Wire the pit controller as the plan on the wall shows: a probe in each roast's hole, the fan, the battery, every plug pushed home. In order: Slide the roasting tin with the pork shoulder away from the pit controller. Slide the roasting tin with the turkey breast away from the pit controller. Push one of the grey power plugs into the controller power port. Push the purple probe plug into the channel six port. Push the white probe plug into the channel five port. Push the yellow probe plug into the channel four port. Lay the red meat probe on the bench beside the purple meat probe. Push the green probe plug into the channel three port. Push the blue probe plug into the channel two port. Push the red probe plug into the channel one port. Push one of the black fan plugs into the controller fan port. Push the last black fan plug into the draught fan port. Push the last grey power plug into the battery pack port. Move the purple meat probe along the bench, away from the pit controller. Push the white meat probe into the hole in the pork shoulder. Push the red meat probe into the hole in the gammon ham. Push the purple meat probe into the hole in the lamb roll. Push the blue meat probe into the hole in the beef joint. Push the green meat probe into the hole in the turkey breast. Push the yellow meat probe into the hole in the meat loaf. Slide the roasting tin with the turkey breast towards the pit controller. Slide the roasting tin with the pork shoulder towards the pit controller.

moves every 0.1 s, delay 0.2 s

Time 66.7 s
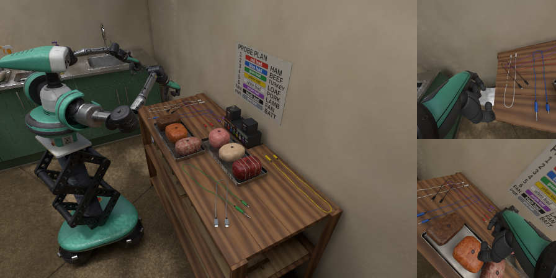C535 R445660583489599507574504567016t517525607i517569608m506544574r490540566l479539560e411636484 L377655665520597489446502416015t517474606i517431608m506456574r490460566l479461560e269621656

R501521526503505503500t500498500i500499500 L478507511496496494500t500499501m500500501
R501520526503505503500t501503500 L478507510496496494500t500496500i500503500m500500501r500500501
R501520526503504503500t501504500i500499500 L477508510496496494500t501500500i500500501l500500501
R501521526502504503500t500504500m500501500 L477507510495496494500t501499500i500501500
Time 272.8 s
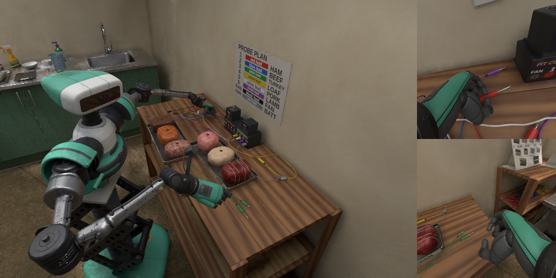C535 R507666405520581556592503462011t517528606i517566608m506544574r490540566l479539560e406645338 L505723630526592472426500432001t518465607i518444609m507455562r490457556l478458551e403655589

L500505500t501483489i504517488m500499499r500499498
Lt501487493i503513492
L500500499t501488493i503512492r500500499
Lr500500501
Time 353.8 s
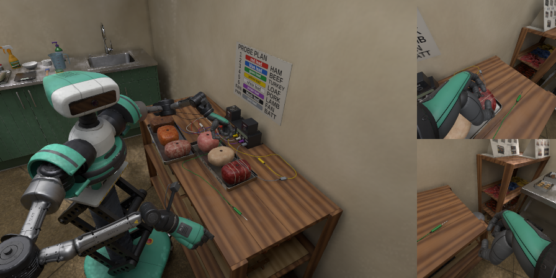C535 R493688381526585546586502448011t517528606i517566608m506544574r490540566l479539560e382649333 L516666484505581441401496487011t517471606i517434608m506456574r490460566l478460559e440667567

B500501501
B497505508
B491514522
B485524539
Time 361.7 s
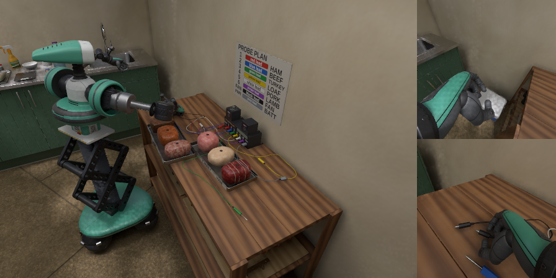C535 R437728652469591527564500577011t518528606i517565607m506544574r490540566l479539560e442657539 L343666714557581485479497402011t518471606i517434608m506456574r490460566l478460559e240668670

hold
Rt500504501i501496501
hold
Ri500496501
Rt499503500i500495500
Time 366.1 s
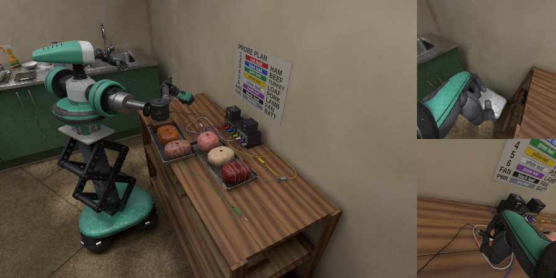C535 R468691626515594532599487494000t519536605i519556607m506545563r490543556l478542551e439648526 L343666714557581485479497402011t518471606i517434608m506456574r490460566l478460559e240668670

R527503478499520496500
R526506478499520496500
R526509478499520496500t502519488i504482487
R525512479499520496500t502515491i503485490m500501498r499501499l500501499e503501508
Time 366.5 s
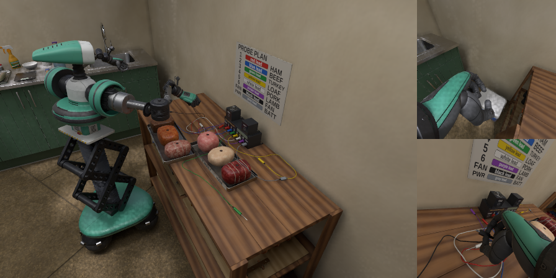C535 R479692616528593525593481467000t519536605i519557607m506545563r490543556l478542551e439649527 L343666714557581485479497402011t518471606i517434608m506456574r490460566l478460559e240668670

R524514480499520496500t501511495i502489494e503502510
R524516481499520496500t501511494m500500499e504503514
R523520481499520496500t501510494i502490494m500500501
R522521482499520496500l501500501
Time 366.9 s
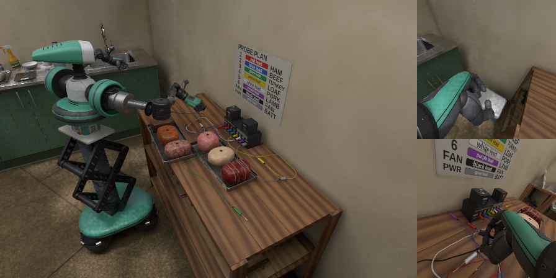C535 R490696607538591515579476443001t518535606i519556608m506546561r490544555l478542550e440650531 L343666714557581485479497402011t518471606i517434608m506456574r490460566l478460559e240667669

R521523483499520496500t501512494i502489494m500500501r500500501
R521524484499520496500t502511495i502490495
R520525484499519496500l500499500
R520527486500514497500t502513493i503488493
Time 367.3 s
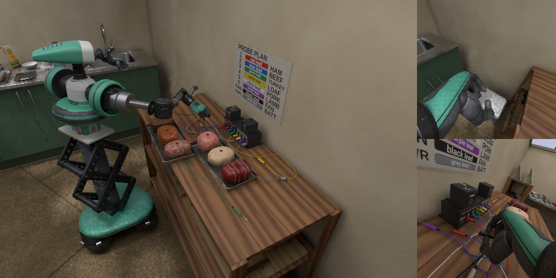C535 R499706600545589501558472424001t518535606i519556607m506546562r490544555l478543551e442653539 L343666714557581485479497402011t518471606i517434608m506456574r490460566l478460559e240667670

R519530488500509498500t502516491i502485490
R514528493t502518489i504483488
R509523497t502520488i504482487
R505513500500500500500t503522486i505480485
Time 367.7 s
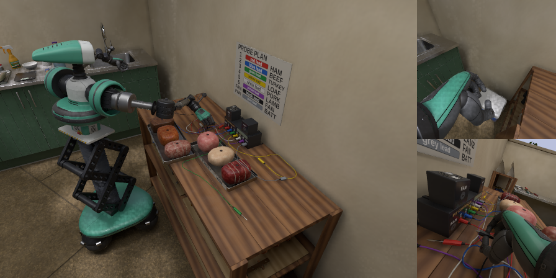C535 R507717594548587492542469415001t519535606i519556608m506546562r490543556l478542550e442658545 L343666714557581485479497402011t518471606i517434608m506456574r490460566l478460559e240667670

R502505500t502519489i504483488r500500499
Rt502514492i503486491m500500499l500501499
Rt501510495i502490494
R501500500l501500500
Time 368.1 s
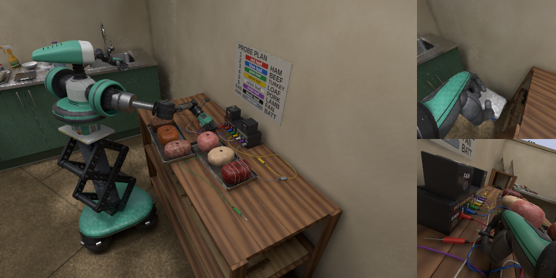C535 R509722594548587492542469415000t519536606i519556608m506546562r490543555l478542550e442660547 L343666714557581485479497402011t518471606i517434608m506456574r490460566l478460559e240667670

R507500503499499501500m500500501
R514499507499498501500
R517499509499498501500
R516499508499498501500
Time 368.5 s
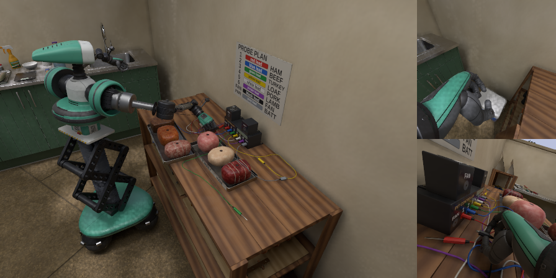C535 R511722595547588492543469415001t519535606i519557608m506546562r490543555l478542550e442660549 L343666714557581485479497402011t518471606i517434608m506456574r490460566l478460559e240667670

R510499505t501513493i502488492r500500501l500500501
R504499502500499500500t501510494i502490494
hold
hold
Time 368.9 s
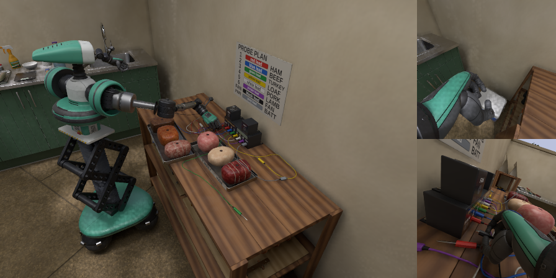C535 R516722597546588492545469416001t519535606i522557608m506546562r490543556l478542550e442661553 L343666714557581485479497402011t518471606i517434608m506456574r490460566l478460559e240667670

hold
R505500502500501500500
R509500504500502500500
R510500506500502500500e499499517
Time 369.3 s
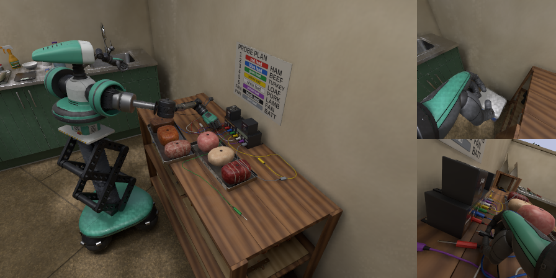C535 R516722597546588492545469417001t519535606i519556607m506546562r490543556l478542551e442661553 L343666714557581485479497402011t518471606i517434608m506456574r490460566l478460559e240667670

R509499505500502500500e499499514
R507499504
R505500502
R505499502
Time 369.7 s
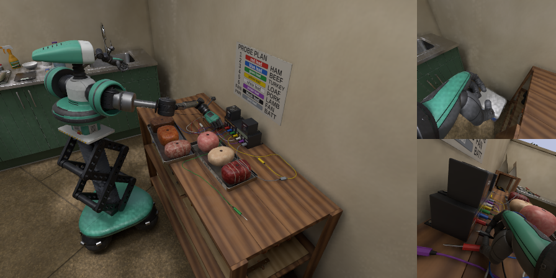C535 R520722599546588491543469415001t519535605i519556607m506546562r490543556l478542551e442661559 L343667714557581485479497402011t518471606i517434608m506456574r490460566l478460559e240667670

R505499502
R504499503
R505499503
R505500504t502513494i502488493
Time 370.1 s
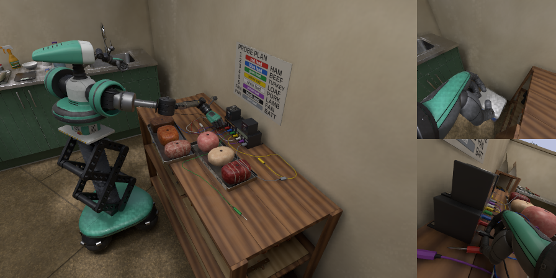C535 R522722600546588491543469415001t518535605i519556607m506546562r490543556l478542551e441662561 L343666714557581485479497402011t518471606i517434608m506456574r490460566l478460559e240667670

R505500504t503516492i503486491
R505500506t504518490i503483489
R504500509t504520488i501481486
R504501508t506522486i504479485
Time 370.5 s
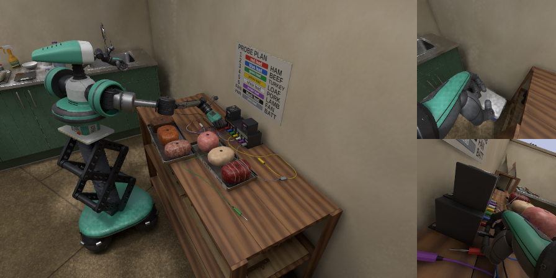C535 R523722600546588490543469415001t517535605i521557608m506546562r490543556l478542551e441662563 L343666714557581485479497402011t518471606i517434608m506456574r490460566l478460559e240667670

R505502507t506523485i505479484
R505503505
R504503503
R505501502
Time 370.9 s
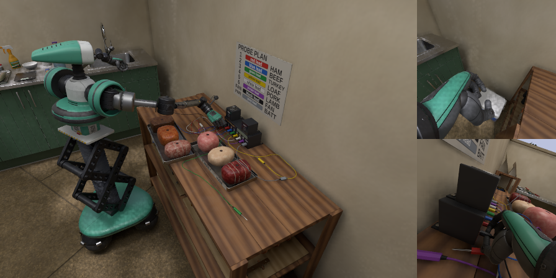C535 R524722602546588490542469415000t517536605i519557607m506546562r490543556l478542551e440663565 L343666714557581485479497402011t518471606i517434608m506456574r490460566l478460559e240667670

R505500502
R505499503
hold
R504500504
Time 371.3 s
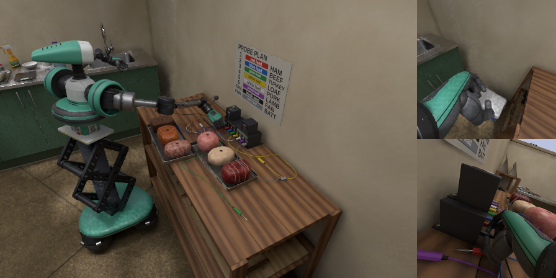C535 R524722602546588491543469415000t517536605i519557607m506546562r490543556l478542551e440663565 L343666714557581485479497402011t518471606i517434608m506456574r490460566l478460559e240667670

Rt504522486i505478484
R503501501
R501500499
hold
hold
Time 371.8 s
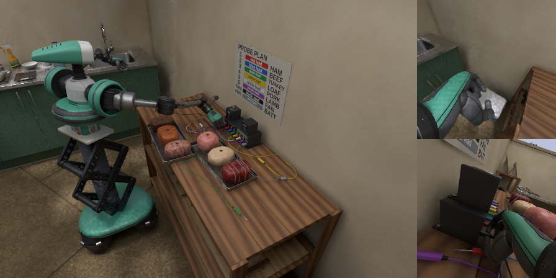C535 R524722602546588491543469415000t517536605i519557608m506546562r490543556l478542551e441662564 L343666714557581485479497402011t518471606i517434608m506456574r490460566l478460559e240667670

hold
Rt503517489i504483488
R501499500t501506497i501493497
R499494500t500499500i500500501
R497486501t500499500i500501500
R494473502t500498499i500502499
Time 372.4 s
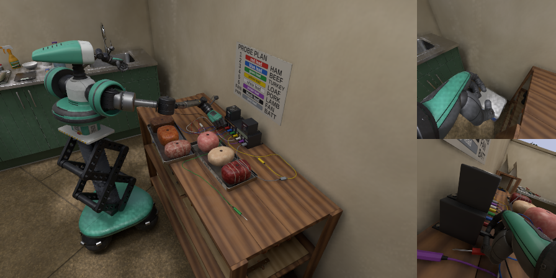C535 R524722602546588491543469415001t517535606i518557608m506546562r490543556l478542551e441662563 L343666714557581485479497402011t518471606i517434608m506456574r490460566l478460559e240667670

R490464502t500498500i500503499
R485468505500494501500t500494501i499508500m500499505r500500503l500499501
R481479508499488502500m500498507r500498506l501498505
R480489509499483503500m500498507r500496505l501499504e503488473
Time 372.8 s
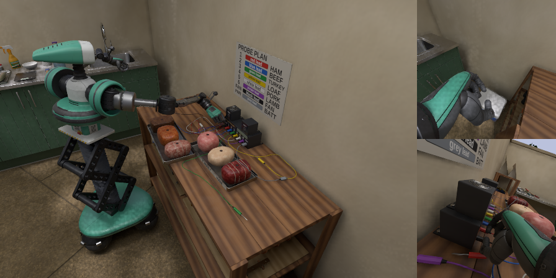C535 R521711603546588491543469415005t517533606i518560608m506545562r490543556l478542551e442657557 L343666714557581485479497402011t518471606i517434608m506456574r490460566l478460559e240667670

R481494510499481504500t501499500m500499507r500498505l501499506
R481497509499480504500r500500502
R481497509499480503500r500500502l501499503
R481497509499480503500r500500502
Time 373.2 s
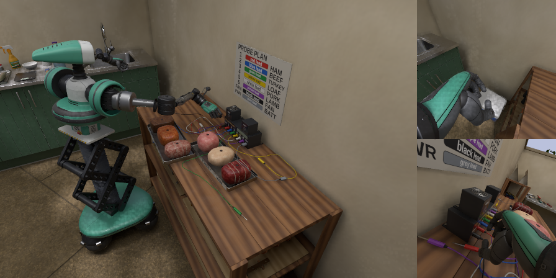C535 R513706607543590501564470429011t517528606i517566608m506543572r490540563l478540557e443653546 L343666714557581485479497402011t518471606i517434608m506456574r490460566l478460559e240667670

R482496510499480503500m500500501r500500502l500500501
R482497510499480504500r500500502l500500501
R482497510499480504500
R482497509499480503500
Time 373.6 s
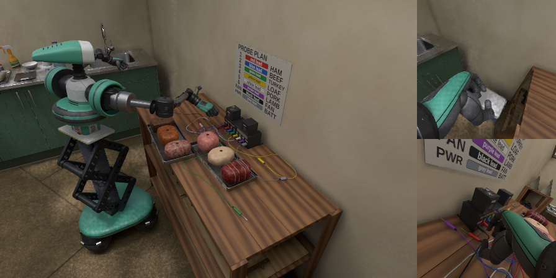C535 R506705611538592511582472450011t517528606i517566608m506543574r490540565l479539559e442651537 L343666714557581485479497402011t518471606i517434608m506456574r490460566l478460559e240667670

R482496509500480503500
R482497510500480503500
R482497511499480503500
R480498511499480503500
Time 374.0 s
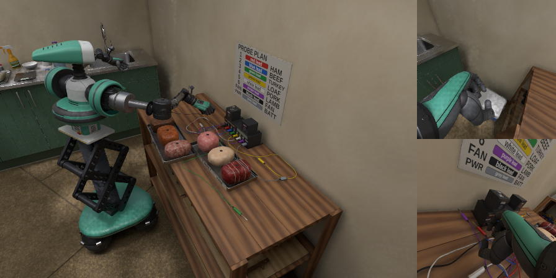C535 R498704616530593519594475475011t517528606i517566608m506543574r490540566l479539560e440650529 L343666714557581485479497402011t518471606i517434608m506456574r490460566l478460559e240667670

R479497512499480504500
R479498512499480504500
R479498513499480503500
R478499512500480503500
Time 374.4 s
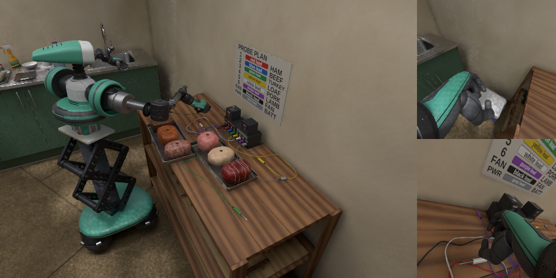C535 R489703621519595525598480503011t517528606i517566608m506543574r490540566l479539560e438648524 L343666714557581485479497402011t518471606i517434608m506456574r490460566l478460559e240667670

R478499513500480503500
R479499513499480503500
R479499513499480503500
R479499513499480504500
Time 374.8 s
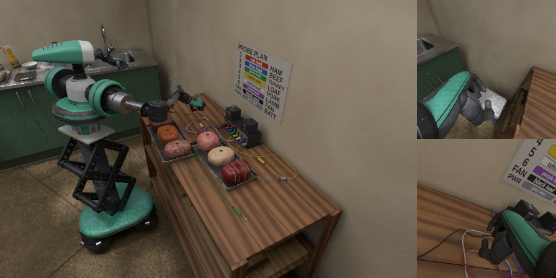C535 R480703626508596527594483531011t517528606i517566608m506543574r490540566l479539560e437648521 L343666714557581485479497402011t518471606i517434608m506456574r490460566l478460559e240667670

R479500513499480504500
R479500513499480503500
R478500513500480503500
R478499513500480503500
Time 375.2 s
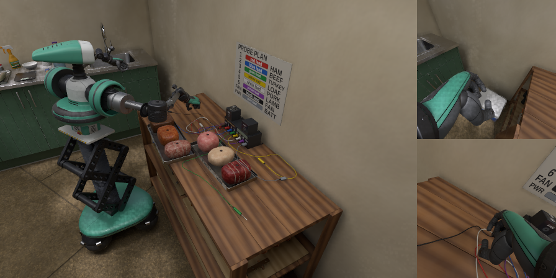C535 R471703631496596526582489556011t517528606i517566608m506543574r490540566l479539560e437647521 L343666714557581485479497402011t518471606i517434608m506456574r490460566l478460559e240667670

R479500514499480503500
R479501514499480503500
R479501514499480503500
R479501513499480504500
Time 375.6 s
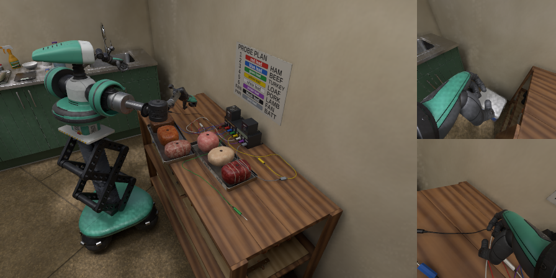C535 R462703637485596522563492577011t517528606i517566608m506543574r490540566l479539560e438648524 L343666714557581485479497402011t518471606i517434608m506456574r490460566l478460559e240667670

R480502512499481503500
R481503512499480503500e505501515
R482503511499480503500e505501517
R484501511499480503500e505501519
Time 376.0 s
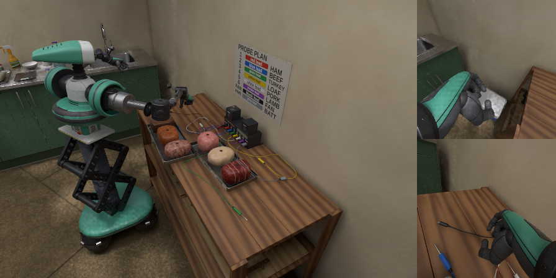C535 R453704642476596515540496591011t517528606i517566608m506543574r490540566l479539560e440649530 L343666714557581485479497402011t518471606i517434608m506456574r490460566l478460559e240667670

R484503511499480503500
R483503512499480503500
R483504511499480503500
R483503511499480503500
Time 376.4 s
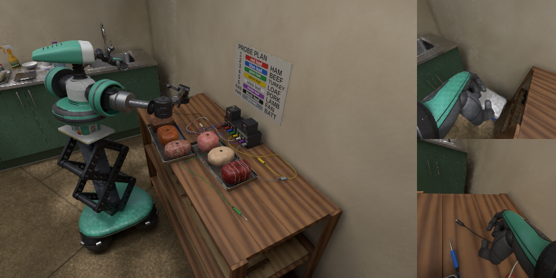C535 R446705646468595506513498599011t517528606i517566608m506543574r490540566l479539560e442651538 L343666714557581485479497402011t518471606i517434608m506456574r490460566l478460559e240667670

R483503511499480503500
R483504511499480503500
R483504511499480503500
R483505511499480503500
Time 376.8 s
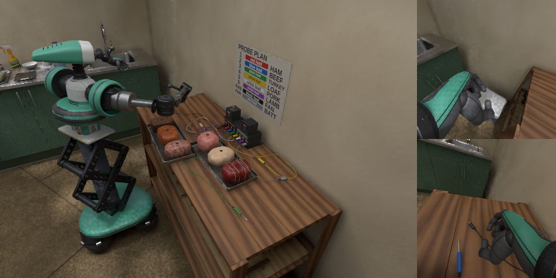C535 R439706650464593495484500599011t517528606i517566608m506543574r490540566l479539560e443654549 L343666714557581485479497402011t518471606i517434608m506456574r490460566l478460559e240667670

R483508511499482503500
R482517512499487502500e496507527
R482525511499492501500e496507522
R486526508
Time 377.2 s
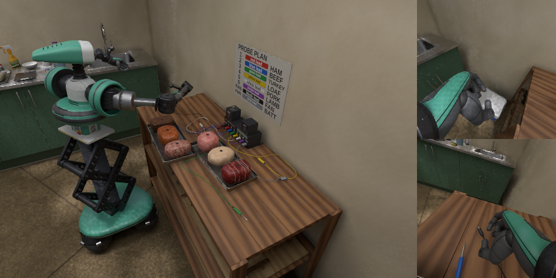C535 R432709654463591484459499591011t517528606i517566608m506543574r490540566l479539560e442657562 L343666714557581485479497402011t518471606i517434608m506456574r490460566l478460559e240667670

R493524503
R498515500
hold
hold
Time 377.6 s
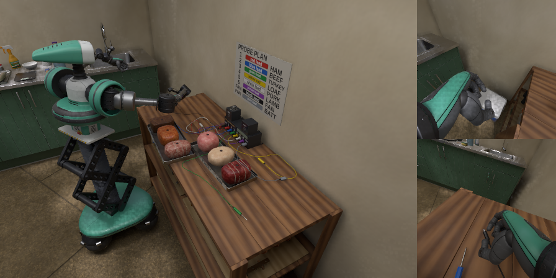C535 R427719657463591481455500589011t517528606i517566608m506543574r490540566l479539560e441660565 L343666714557581485479497402011t518471606i517434608m506456574r490460566l478460559e240667670

hold
hold
R500500500500505500500
R499500500500510500500
R499500499500515500500
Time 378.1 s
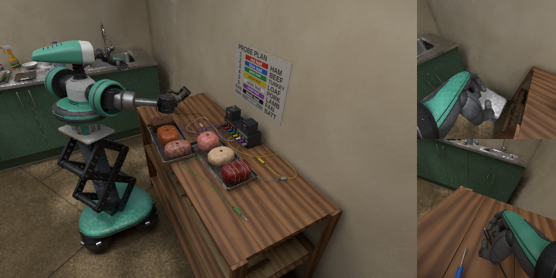C535 R427719657463591482455500589011t517528606i517566608m506543574r490540566l479539560e441660565 L343666714557581485479497402011t518471606i517434608m506456574r490460566l478460559e240667670

R498500499501518500500
R498500499501520500500
R497500499500520500500
R498500499500520500500
